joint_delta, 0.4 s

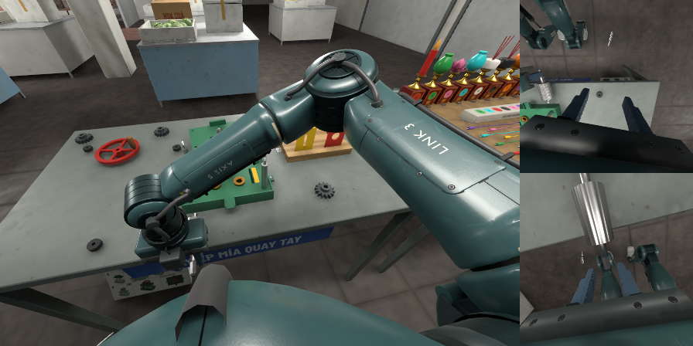R joints 99 -7 -110 100 -83 68 -77, 305 99 866, -1 0 -100, 1 -100 0, 39. L joints 101 87 -72 123 107 -115 26, 302 382 1076, -1 1 -100, 23 97 1, 60. Torso joints 370. Base. Head -12 45. Camera 109 -16 1301, 70 -14 -70, -20 -98 0

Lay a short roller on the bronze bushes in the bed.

R464488464482464472505500 B500500500
